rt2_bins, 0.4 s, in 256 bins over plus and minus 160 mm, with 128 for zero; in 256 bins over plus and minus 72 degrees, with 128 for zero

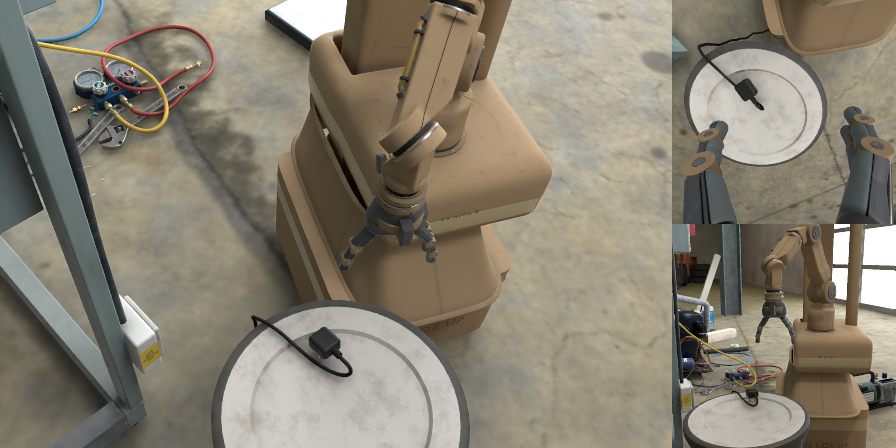R 284 -165 525, -1 4 -100, 11 99 3, 104, tips 0 -59 123, 10 59 124, -10 59 124. Camera 746 -470 1266, -56 27 -78, 33 94 9

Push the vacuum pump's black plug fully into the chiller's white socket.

0 119 104 104 141 130 77 30 128 131 129 128 126 129 128 126 129
